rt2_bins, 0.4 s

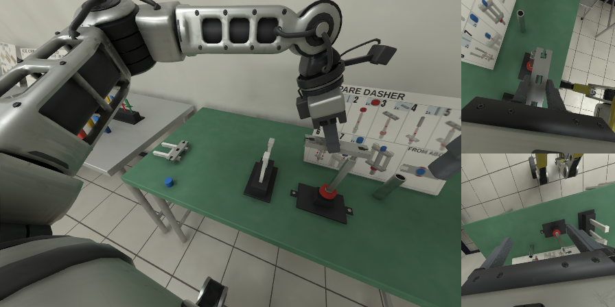R 317 -200 328, 0 0 -100, 0 100 0, 110. L 440 -61 251, 5 -49 -87, -100 -9 0, 32. Base. Head 24 43. Camera 116 33 455, 67 29 -68, 40 -92 0

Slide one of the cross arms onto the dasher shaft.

0 128 128 128 128 128 128 0 128 103 121 129 128 118 255 128 128 128 128 128
